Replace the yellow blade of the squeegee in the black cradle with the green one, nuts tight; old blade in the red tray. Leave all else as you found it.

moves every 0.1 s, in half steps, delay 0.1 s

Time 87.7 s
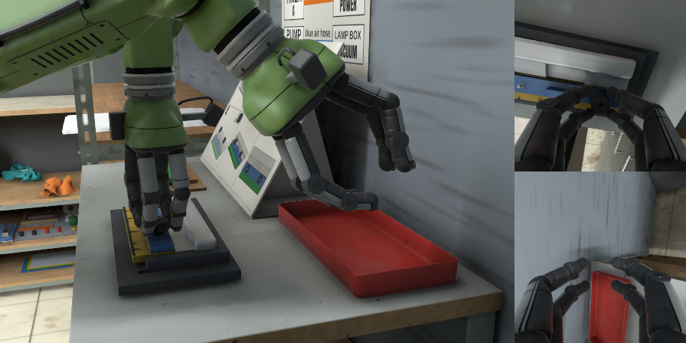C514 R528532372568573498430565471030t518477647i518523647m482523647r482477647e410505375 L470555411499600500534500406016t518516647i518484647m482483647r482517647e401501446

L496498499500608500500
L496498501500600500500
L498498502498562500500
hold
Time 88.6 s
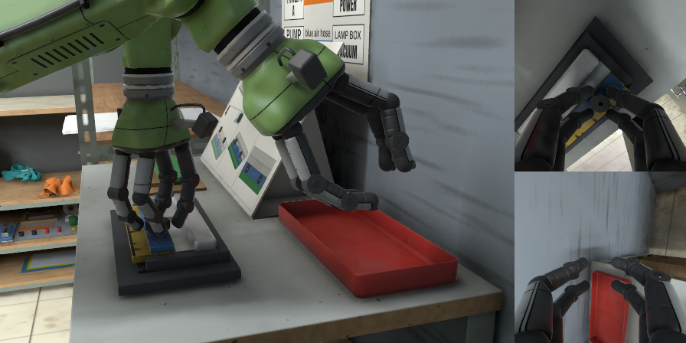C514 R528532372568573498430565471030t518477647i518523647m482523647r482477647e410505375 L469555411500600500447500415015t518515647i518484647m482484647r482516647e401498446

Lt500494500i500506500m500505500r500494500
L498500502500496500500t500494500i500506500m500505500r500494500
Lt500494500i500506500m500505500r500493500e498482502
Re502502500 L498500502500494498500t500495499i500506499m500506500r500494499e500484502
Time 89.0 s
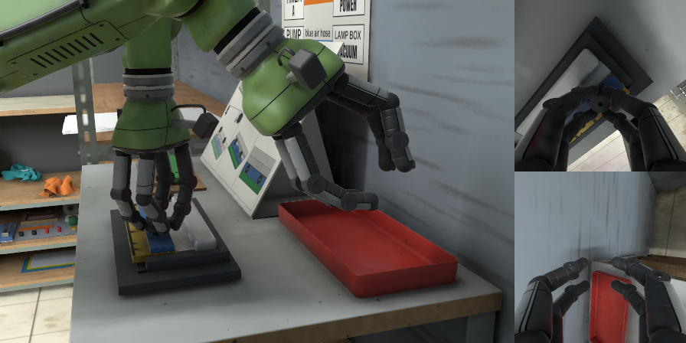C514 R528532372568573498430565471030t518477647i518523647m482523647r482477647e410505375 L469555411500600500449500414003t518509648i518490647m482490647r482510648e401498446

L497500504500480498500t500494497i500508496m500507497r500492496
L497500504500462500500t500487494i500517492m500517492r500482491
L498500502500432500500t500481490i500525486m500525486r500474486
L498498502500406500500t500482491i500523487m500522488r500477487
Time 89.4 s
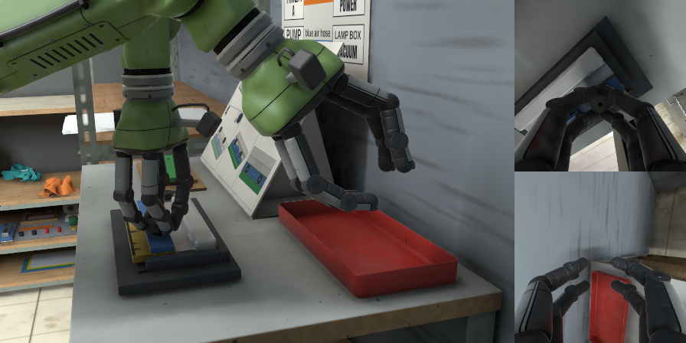C514 R528533372568573498430565471030t518477647i518523647m482523647r482477647e410506375 L469555411500600500463500407000t519507647i518493647m482492647r482507647e401496446

L498498502500396500500t500485493i500520490m500519490r500480490
L498496502500394498500t499485493i500521489m500520490r500480489
L498496502500392498500t499484491i500523487m500522488r500478487
L498498502500392500500t499483491i500525486m500523487r500476486
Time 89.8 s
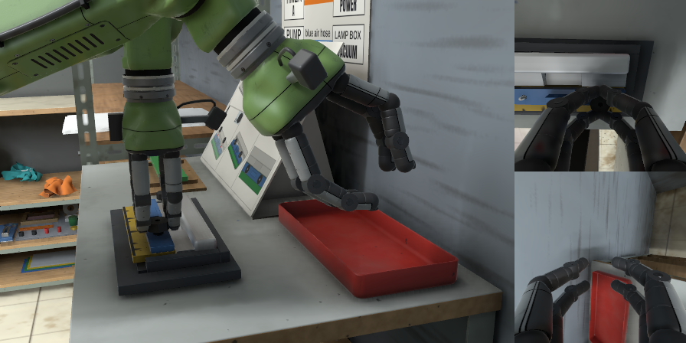C514 R528532372568573498430565471030t518477647i518523647m482523647r482477647e410505375 L469556411500600500537501407000t520504646i518495646m482495646r482504646e401499446

L498498502500394500500t499484491i500524487m500522488r500477487
L498496502500394500500
L500496502500392498500t498485492i500523487m500521488r500478488
L498498502500392498500r500479488
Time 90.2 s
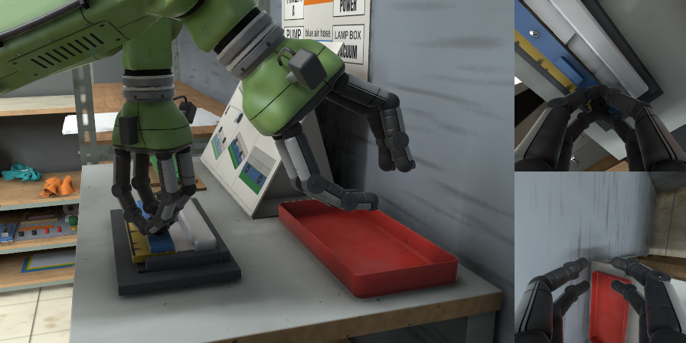C514 R528532372568573498430565471030t518477647i518523647m482523647r482477647e410505375 L469556411500600500593501464000t520503646i518495646m482495646r482504646e401502446

L498498502500394500500t498486492m500520488
L498496502500394500500i500522488m500520489
L498496502500392500500i500523487m500521488
L498496502500392500500r500478488
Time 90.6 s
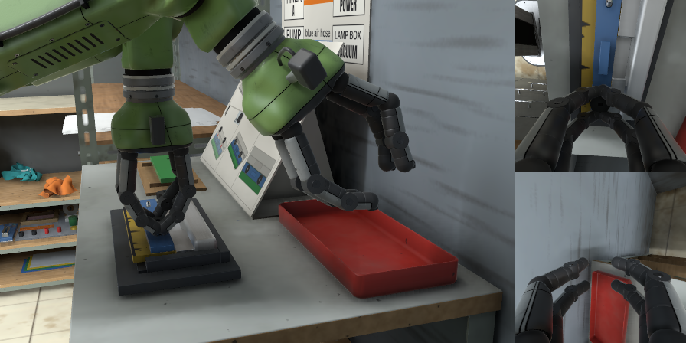C514 R528532372568573498430565471030t518477647i518523647m482523647r482477647e410505375 L469556411500600501590500543000t520503646i518495646m482495646r482504646e402505446

L498496502500394500500t498485492
L498496502500392498500
L498498502500392498500
L498498502500394500500
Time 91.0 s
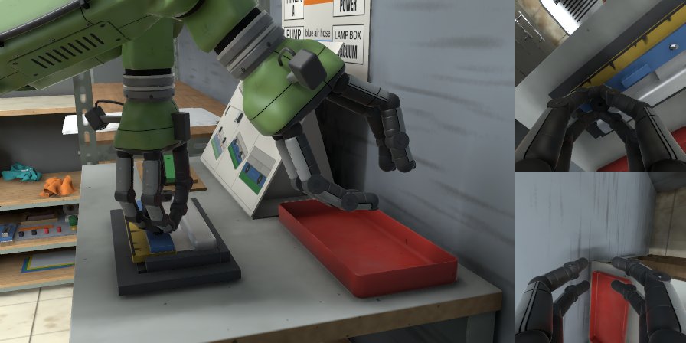C514 R528532372568573498430565471030t518477647i518523647m482523647r482477647e410505375 L469555411500600501529500596000t520503646i518495646m482495646r482504646e402507446

L498496502498394500500
L498496502498394500500t498486492i500522488m500520489r500479488
L498498500500392500500
L498498500500392500500
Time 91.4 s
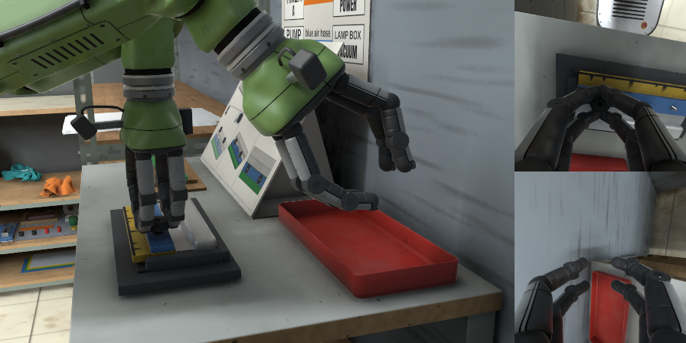C514 R528532372568573498430565471030t518477647i518523647m482523647r482477647e410505375 L469555411500600500451500587000t520503646i518495646m482495646r482504646e402509446

L498496502500394500500
L498498502500394500500t498485492i500523487m500521488r500478487
L498498502500394498500
L498496502500400498500
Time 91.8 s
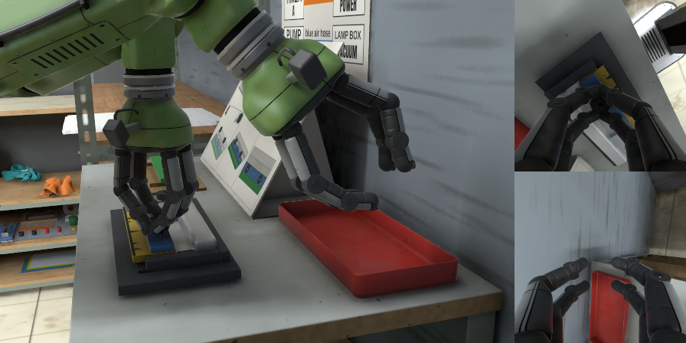C514 R528532372568573498430565471030t518477647i518523647m482523647r482477647e410505375 L470555411500600500403500523000t520503646i518495646m482495646r482504646e403510445

L498496500500438500500
hold
Lr500479488
L498498502500500500500
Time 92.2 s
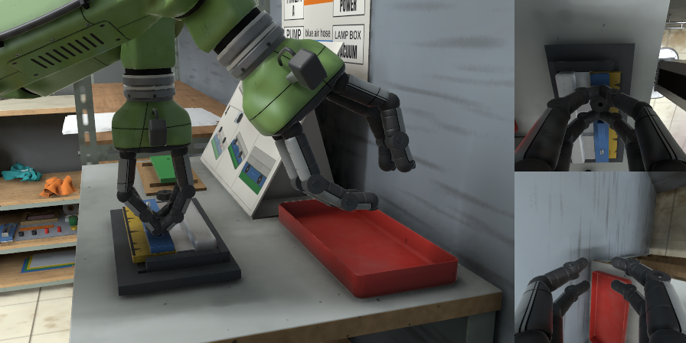C514 R528532372568573498430565471030t518477647i518523647m482523647r482477647e410505375 L469555411500600500403500476000t520503646i518495646m482495646r482504646e403510445

hold
Lt498486492i500522488m500520489
Lt498492495i500515492m500513493r500486492
L498498502500504498500t499504499i500500498m500500498r500501498
L498498502500512498500t499512500i500490500m500490500r500511500
L498496502500526500500t498513501i500488501m500489501r500511501
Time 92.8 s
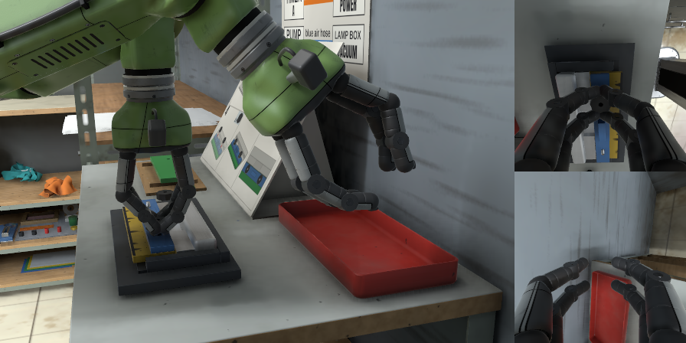C514 R528532372568573498430565471030t518477647i518523647m482523647r482477647e410505375 L470556411500600501402500478000t520506645i518494646m482494645r482507646e403511445

L498496502500558500500t498512501i500488501m500488501r500511501
L496498501500586500500t499504501i500494501m500494501
L496500501500596500500i500499500m500498500r500502500
L498500502500600500500t500498500m500501500r500499500
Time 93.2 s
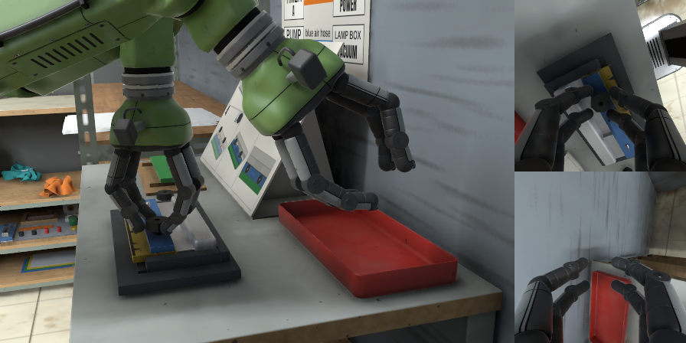C514 R528532372568573498430565471030t518477647i518523647m482523647r482477647e410505375 L470555411500600500404500527020t518518647i518482647m482482646r482518647e402510445

L498498500500600502500
L496500501500600502500i500501500
L498500502500600500500
L498498502500600498500
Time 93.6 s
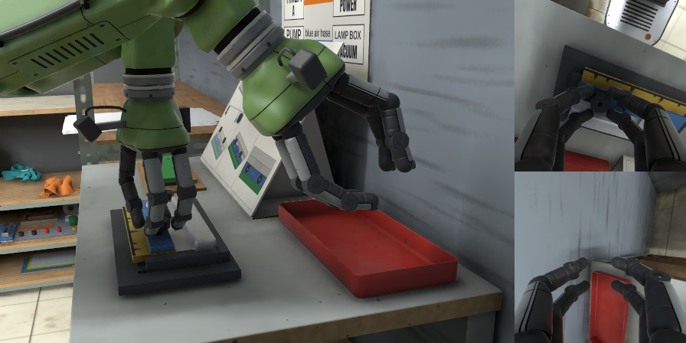C514 R528532372568573498430565471030t518477647i518523647m482523647r482477647e410505375 L469555411500600500450500587017t518516647i518483647m482483646r482517647e402509445

L496498501500600500500
L496498501500600500500
L498498502500600500500
L498498502500600500500
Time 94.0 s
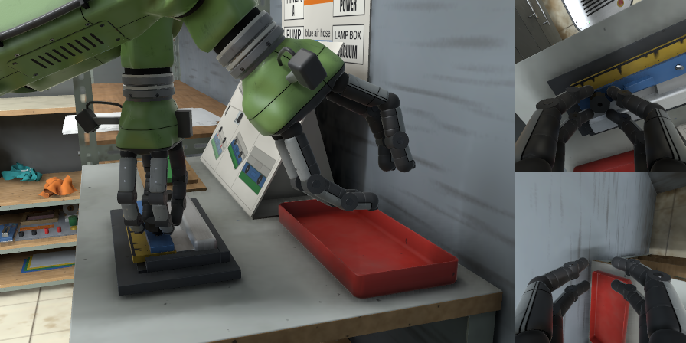C514 R528532372568573498430565471030t518477647i518523647m482523647r482477647e410505375 L469555411500600500524500597017t518516647i518483647m482484646r482516647e402508446

L498500502500600500500
L498498500500600500500
L498498500500598500500
L498498502500600500500
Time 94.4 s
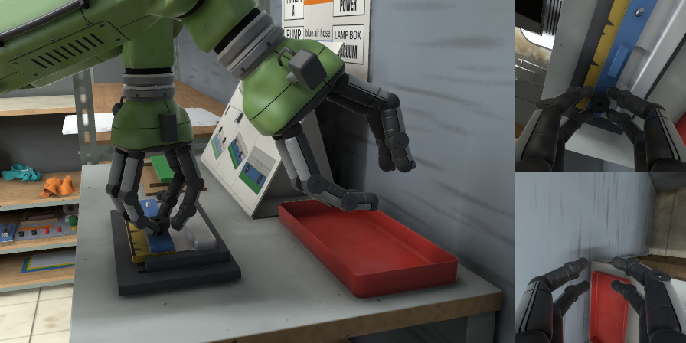C514 R528532372568573498430565471030t518477647i518523647m482523647r482477647e410505375 L470555411500600500585500553017t518516647i518483647m482484646r482516647e402506446

L498498502500600500500
L498498502500600500500
L496498501500600500500
L496498501500600498500
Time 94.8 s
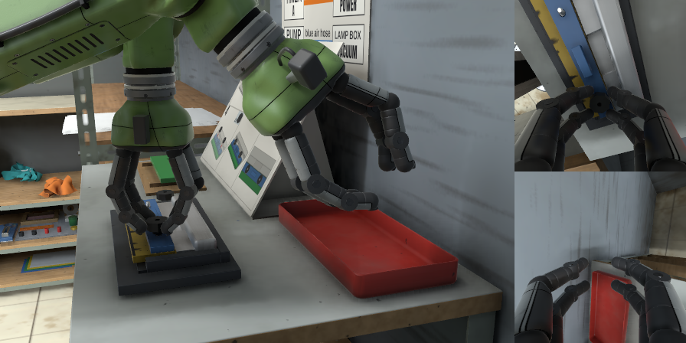C514 R528532372568573498430565471030t518477647i518523647m482523647r482477647e410505375 L470555411499600500598501480017t518516647i518483647m482484646r482516647e402504446

L498498502498600500500
L498498502500600500500
L498500502500600500500
L498500502500594500500
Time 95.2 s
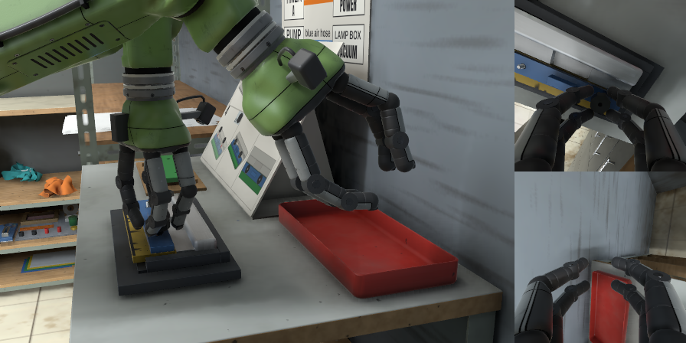C514 R528532372568573498430565471030t518477647i518523647m482523647r482477647e410505375 L469555411500600500556501417017t518516647i518483647m482484646r482516647e401501446

L498498502500556500500
L498498502500520500500
Le498488502
hold
